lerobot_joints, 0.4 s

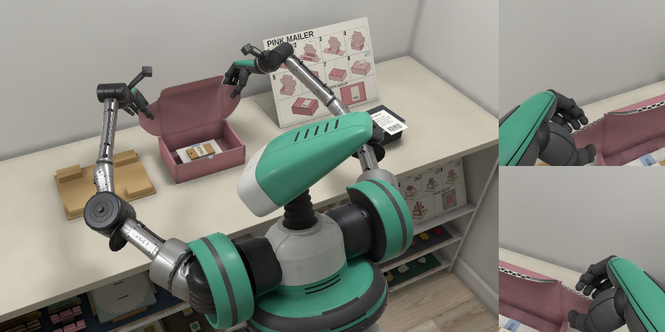R joints 110 31 -57 64 77 -71 39, 754 -123 982, 2 50 -87, 100 0 2, 30, tips 15 24 124, 21 69 125, 4 70 125, -13 70 122, -28 72 109. L joints 112 33 -61 62 82 -70 36, 755 145 980, 1 -50 -87, -100 0 -1, 30, tips 15 -24 124, 21 -69 125, 4 -69 125, -12 -70 122, -27 -72 109. Torso joints 89. Base. Camera -506 453 1890, 67 -34 -66, -44 -90 2
{"right_j1.pos": 110.0, "right_j2.pos": 30.6, "right_j3.pos": -57.5, "right_j4.pos": 63.5, "right_j5.pos": 76.8, "right_j6.pos": -71.0, "right_j7.pos": 39.1, "right_grip.pos": 31, "right_thumb_x.pos": 15.1, "right_thumb_y.pos": 24.2, "right_thumb_z.pos": 124.2, "right_index_x.pos": 21.0, "right_index_y.pos": 69.1, "right_index_z.pos": 125.2, "right_middle_x.pos": 4.2, "right_middle_y.pos": 69.6, "right_middle_z.pos": 125.1, "right_ring_x.pos": -12.6, "right_ring_y.pos": 70.1, "right_ring_z.pos": 121.8, "right_little_x.pos": -27.6, "right_little_y.pos": 71.9, "right_little_z.pos": 109.4, "left_j1.pos": 112.2, "left_j2.pos": 33.0, "left_j3.pos": -61.4, "left_j4.pos": 61.6, "left_j5.pos": 82.1, "left_j6.pos": -69.8, "left_j7.pos": 36.0, "left_grip.pos": 32, "left_thumb_x.pos": 15.1, "left_thumb_y.pos": -23.9, "left_thumb_z.pos": 123.9, "left_index_x.pos": 20.9, "left_index_y.pos": -68.8, "left_index_z.pos": 125.2, "left_middle_x.pos": 4.0, "left_middle_y.pos": -69.5, "left_middle_z.pos": 125.1, "left_ring_x.pos": -12.3, "left_ring_y.pos": -69.9, "left_ring_z.pos": 121.9, "left_little_x.pos": -27.4, "left_little_y.pos": -72.3, "left_little_z.pos": 109.3, "t1.pos": 88.9, "forward.pos": 0.0, "left.pos": 0.0, "turn_left.pos": 0.0}

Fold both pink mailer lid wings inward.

{"right_j1.pos": 108.8, "right_j2.pos": 32.5, "right_j3.pos": -57.4, "right_j4.pos": 67.5, "right_j5.pos": 75.7, "right_j6.pos": -69.5, "right_j7.pos": 40.8, "right_grip.pos": 22, "right_thumb_x.pos": 15.1, "right_thumb_y.pos": 29.2, "right_thumb_z.pos": 124.2, "right_index_x.pos": 21.0, "right_index_y.pos": 65.2, "right_index_z.pos": 125.1, "right_middle_x.pos": 4.2, "right_middle_y.pos": 64.6, "right_middle_z.pos": 125.1, "right_ring_x.pos": -12.6, "right_ring_y.pos": 65.1, "right_ring_z.pos": 121.8, "right_little_x.pos": -27.6, "right_little_y.pos": 66.9, "right_little_z.pos": 109.4, "left_j1.pos": 110.9, "left_j2.pos": 35.2, "left_j3.pos": -61.1, "left_j4.pos": 65.8, "left_j5.pos": 81.1, "left_j6.pos": -67.9, "left_j7.pos": 37.3, "left_grip.pos": 23, "left_thumb_x.pos": 15.1, "left_thumb_y.pos": -27.9, "left_thumb_z.pos": 123.9, "left_index_x.pos": 20.9, "left_index_y.pos": -64.8, "left_index_z.pos": 125.1, "left_middle_x.pos": 4.0, "left_middle_y.pos": -64.5, "left_middle_z.pos": 125.1, "left_ring_x.pos": -12.3, "left_ring_y.pos": -63.0, "left_ring_z.pos": 122.0, "left_little_x.pos": -27.5, "left_little_y.pos": -67.3, "left_little_z.pos": 109.3, "t1.pos": 88.9, "forward.pos": 0.0, "left.pos": 0.0, "turn_left.pos": 0.0}
